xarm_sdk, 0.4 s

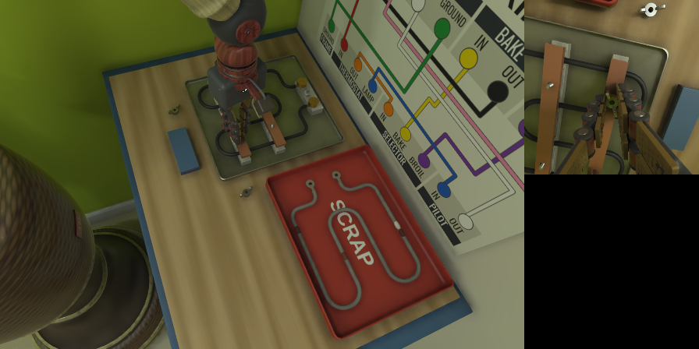R 576 71 74, 0 -1 -100, -94 -33 0, 13. Camera 473 -305 651, 19 41 -89, 95 -30 7
arm.set_servo_cartesian([576.3, 70.7, 74.3, -179.9, -0.5, -70.6])
arm.set_gripper_position(84)

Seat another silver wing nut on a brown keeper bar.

arm.set_servo_cartesian([576.2, 70.5, 70.8, -179.8, -0.2, -76.6])
arm.set_gripper_position(58)
